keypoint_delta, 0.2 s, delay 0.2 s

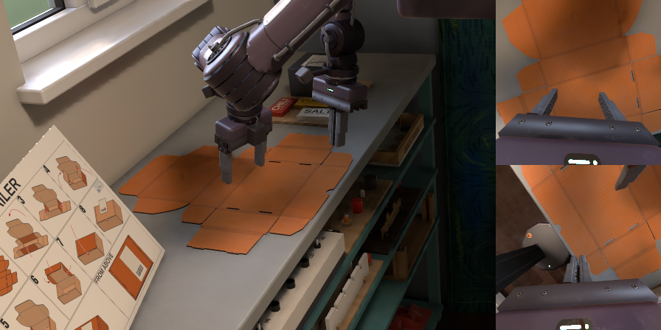R 85 698 1504, -14 99 -8, -60 -2 80, 4. L -107 716 1465, -15 98 14, 72 1 69, 80. Base. Camera 774, -6 44 90, 99 14 0

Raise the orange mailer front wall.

R505522470547499507542504490 L499501502497498498504500503 B500500500
